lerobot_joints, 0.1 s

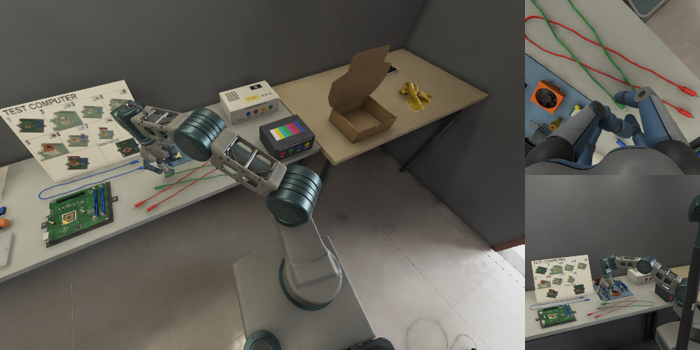R joints 1 -50 60 49 14 75 -59, 586 359 68, 1 -9 -100, -8 99 -9, 0, tips 0 28 121, 18 0 158, 0 45 157, -18 0 157. Torso joints 570. Base. Camera 9 143 731, 54 -16 -82, -28 -96 0
{"j1.pos": 0.6, "j2.pos": -49.6, "j3.pos": 59.6, "j4.pos": 48.7, "j5.pos": 14.3, "j6.pos": 75.0, "j7.pos": -59.4, "grip.pos": 0, "thumb_x.pos": 0.0, "thumb_y.pos": 28.0, "thumb_z.pos": 121.0, "index_x.pos": 18.0, "index_y.pos": 0.0, "index_z.pos": 157.8, "middle_x.pos": 0.0, "middle_y.pos": 45.2, "middle_z.pos": 157.4, "ring_x.pos": -18.0, "ring_y.pos": 0.0, "ring_z.pos": 157.4, "t1.pos": 570.4, "forward.pos": 0.0, "left.pos": 0.0, "turn_left.pos": 0.0}

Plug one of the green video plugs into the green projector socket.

{"j1.pos": 0.2, "j2.pos": -49.4, "j3.pos": 61.3, "j4.pos": 48.7, "j5.pos": 13.4, "j6.pos": 73.5, "j7.pos": -58.8, "grip.pos": 0, "thumb_x.pos": 0.0, "thumb_y.pos": 28.0, "thumb_z.pos": 121.0, "index_x.pos": 18.5, "index_y.pos": 0.0, "index_z.pos": 157.8, "middle_x.pos": 0.0, "middle_y.pos": 45.8, "middle_z.pos": 158.2, "ring_x.pos": -17.7, "ring_y.pos": 0.0, "ring_z.pos": 157.9, "t1.pos": 569.1, "forward.pos": 0.1, "left.pos": 0.0, "turn_left.pos": 0.0}
